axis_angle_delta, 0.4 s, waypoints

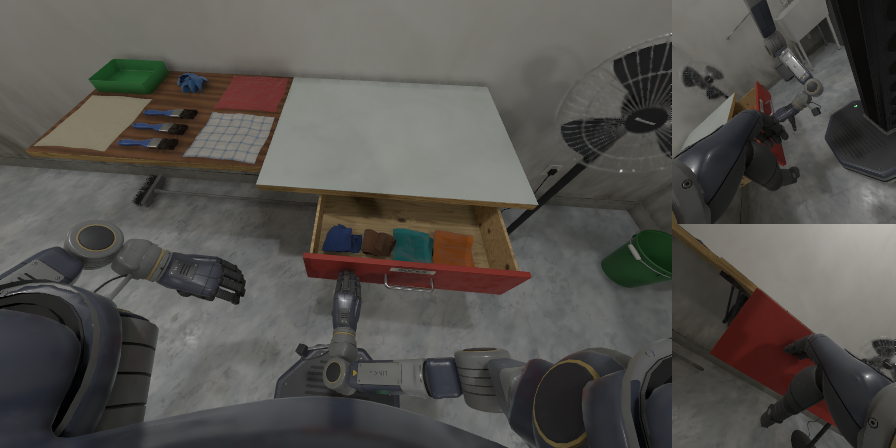R 344 11 676, 67 0 -74, 74 0 67, 96, tips 15 -12 123, 21 102 125, 4 106 125, -13 107 122, -28 104 102. L 241 266 892, 0 -14 -99, 0 99 -14, 46, tips 15 -16 124, 21 -77 125, 4 -77 125, -13 -78 122, -27 -79 110. Base. Head 5 57. Camera 101 8 1433, 54 5 -84, 9 -100 0

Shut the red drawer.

right position: 0.8 0.0 0.0; thumb: 0.0 0.0 0.0; index: 0.0 0.3 -0.1; middle: 0.0 0.0 0.0; ring: 0.0 0.0 0.0; little: 0.0 0.0 0.0
left position: 0.0 0.0 0.0; rotation: 0.81 0.59 0.00 0.1; gripper: 4.6; thumb: 0.0 0.0 0.0; index: 0.0 0.0 0.0; ring: 0.0 0.0 0.0; little: 0.0 0.0 0.0
base: 0.0 0.0 0.0
